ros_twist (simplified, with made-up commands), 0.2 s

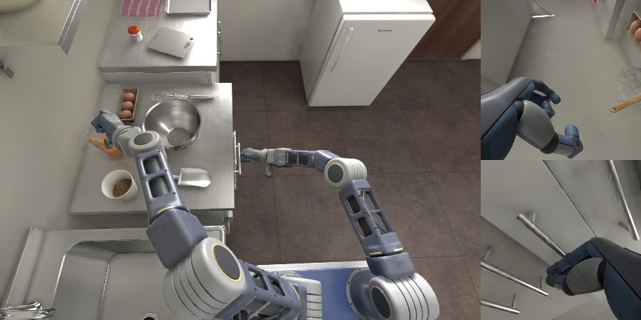R 785 239 4, 14 40 -91, 32 85 42, 0, tips 12 33 104, 19 41 105, 4 39 104, -10 42 102. L 646 658 494, 5 77 -63, -86 -29 -42, 25, tips 13 -13 91, 14 -65 92, 5 -36 62, -8 -34 55. Camera 264 295 1086, 43 -3 -90, -4 -100 2

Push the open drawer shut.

right_twist: {linear: {x: -0.002, y: 0.026, z: 0.000}, angular: {x: 0.00, y: 0.00, z: 0.00}}
right_gripper: {position: 0.000}
right_thumb: {thumb_x: 0.000, thumb_y: 0.000, thumb_z: 0.000}
right_index: {index_x: 0.000, index_y: 0.000, index_z: 0.000}
right_middle: {middle_x: 0.000, middle_y: 0.000, middle_z: 0.000}
right_ring: {ring_x: 0.000, ring_y: 0.000, ring_z: 0.000}
left_twist: {linear: {x: 0.000, y: 0.000, z: 0.000}, angular: {x: 0.00, y: 0.00, z: 0.00}}
left_gripper: {position: 0.025}
left_thumb: {thumb_x: 0.000, thumb_y: 0.000, thumb_z: 0.000}
left_index: {index_x: 0.000, index_y: 0.000, index_z: 0.000}
left_middle: {middle_x: 0.000, middle_y: 0.000, middle_z: 0.000}
left_ring: {ring_x: 0.000, ring_y: 0.000, ring_z: 0.000}
